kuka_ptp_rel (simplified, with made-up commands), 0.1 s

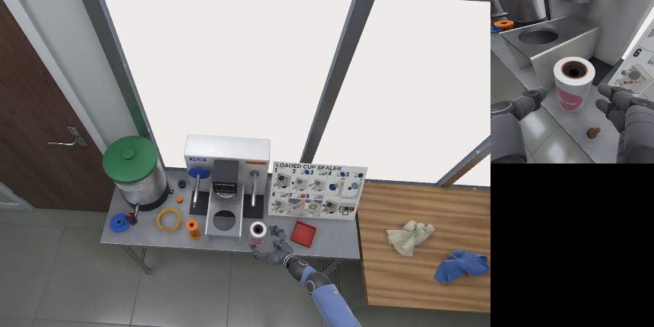R joints 18 63 -48 100 -18 -1 144, 761 -370 89, 62 53 -58, 65 -76 0, 90, tips 0 -57 176, 15 56 178, -15 55 178. Torso joints 923. Base. Camera 290 -282 1550, 50 1 -86, 6 -100 3

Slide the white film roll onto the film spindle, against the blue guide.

PTP_REL {A1 0.48, A2 -1.01, A3 -0.17, A4 -0.86, A5 -0.30, A6 -0.18, A7 -0.43}
GRIP(89.9)
